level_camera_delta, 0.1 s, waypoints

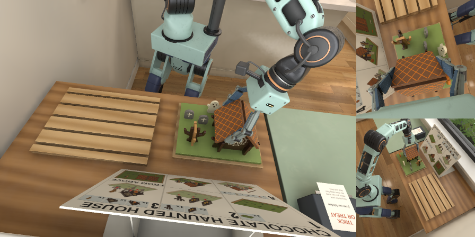R 182 442 311, -32 95 4, 10 -1 100, 121. Camera 545, 5 81 58, 100 -7 0

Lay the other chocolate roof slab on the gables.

R500505500500500500491
